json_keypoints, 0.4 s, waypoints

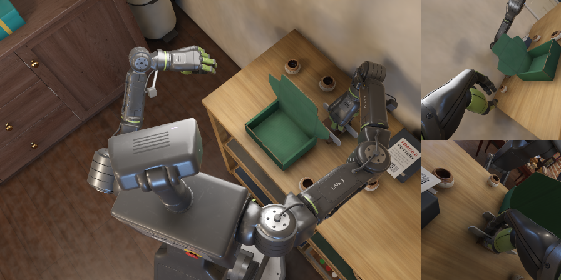R 510 -295 43, 10 -6 -99, -86 50 -12, 9, tips 15 34 124, 24 59 126, 6 59 125, -10 40 66, -22 39 60. L 488 156 192, 37 -40 -84, -23 83 -50, 16, tips 15 -31 124, 24 -62 125, 6 -62 125, -10 -40 66, -21 -39 60. Base. Camera -139 -292 1450, 30 26 -92, 37 -92 -14
{"right": {"points": [497.9, -287.7, 162.4, 522.4, -302.5, 45.0, 497.1, -287.9, 41.5], "thumb": [15.2, 34.4, 124.4], "index": [23.7, 58.7, 125.6], "middle": [6.2, 58.9, 125.5], "ring": [-10.0, 40.4, 66.3], "little": [-21.6, 39.0, 59.8]}, "left": {"points": [443.0, 204.4, 292.2, 483.4, 171.5, 182.7, 491.7, 141.4, 200.7], "thumb": [15.1, -31.2, 124.4], "index": [23.6, -62.1, 125.5], "middle": [6.3, -62.3, 125.3], "ring": [-9.7, -40.2, 66.4], "little": [-21.3, -39.0, 59.8]}, "base": [0.0, 0.0, 0.000]}

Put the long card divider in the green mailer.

{"right": {"points": [498.0, -287.7, 162.5, 518.4, -300.1, 44.5, 501.2, -290.2, 42.2], "thumb": [15.3, 40.8, 124.5], "index": [23.7, 51.3, 125.6], "middle": [6.2, 51.5, 125.5], "ring": [-10.1, 40.4, 65.9], "little": [-21.2, 39.3, 60.0]}, "left": {"points": [443.0, 204.3, 292.3, 483.4, 171.6, 182.6, 491.8, 141.2, 200.9], "thumb": [15.2, -31.0, 124.4], "index": [23.9, -62.4, 125.6], "middle": [6.0, -62.6, 125.5], "ring": [-9.7, -40.3, 66.0], "little": [-21.0, -39.3, 60.0]}, "base": [0.0, 0.1, 0.000]}
